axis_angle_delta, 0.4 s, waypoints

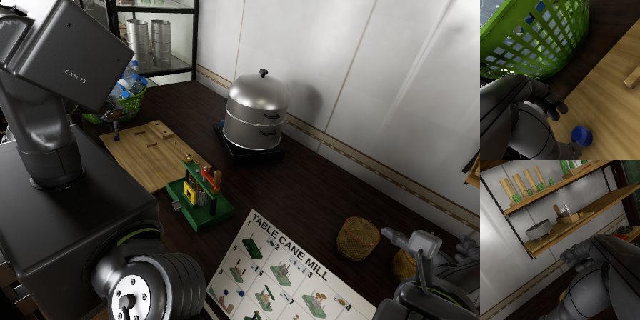R 341 -440 496, 81 47 -33, 53 -84 10, 81, tips 13 -10 103, 18 89 104, 3 90 105, -11 90 102, -24 88 86. L 450 706 59, 0 0 -100, -27 -96 0, 36, tips 13 -15 104, 20 -63 105, 5 -63 105, -8 -34 55, -18 -33 50. Base. Camera -15 -360 752, 66 46 -59, 65 -75 14

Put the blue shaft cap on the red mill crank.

right position: 0.0 0.0 0.0; rotation: 0.03 -1.00 0.01 0.1; thumb: 0.0 0.0 0.0
left position: 0.0 0.0 0.0; gripper: 5.7; thumb: 0.0 2.5 -0.1; index: -0.6 -2.5 -0.1; middle: 0.0 2.7 -3.8; ring: 0.0 0.0 -0.1; little: 0.0 0.0 0.0
base: 0.0 0.0 0.0
